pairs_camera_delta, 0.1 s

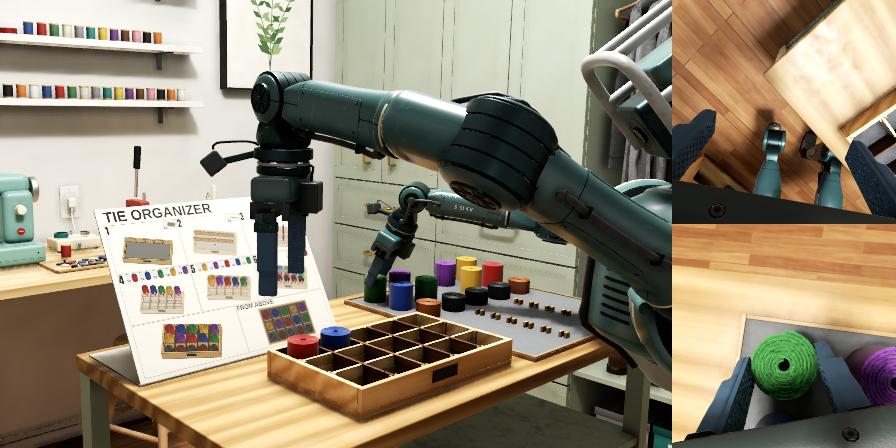R 90 121 1671, -39 86 34, 47 -14 87, 50. L -64 60 895, -2 99 16, 21 -15 97, 110. Base. Camera 443, 2 -99 -16

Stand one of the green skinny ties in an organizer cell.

R: position x=+0 y=-10 z=-2 grip=-5 | base forward=+0 left=+0 turn_left=+0.0
